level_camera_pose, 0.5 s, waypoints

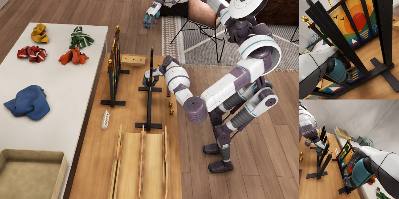R 51 1017 1893, -11 99 -13, -65 -17 -74, 41, tips 21 27 153, 30 88 155, 6 88 154. L 58 1302 1572, -4 100 1, 100 4 -3, 3, tips 21 -46 153, 30 -68 155, 6 -69 155. Base. Camera 1453, 3 67 74, 100 -4 0
R513754723489599487435483426041t500500500i500500500m500500500 L515825643496600501600504497003t500500500i500500500m500500500 B500500500

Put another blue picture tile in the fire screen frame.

Rm500500501 L515831643496600501600504497005t500501500i500498500m500499500
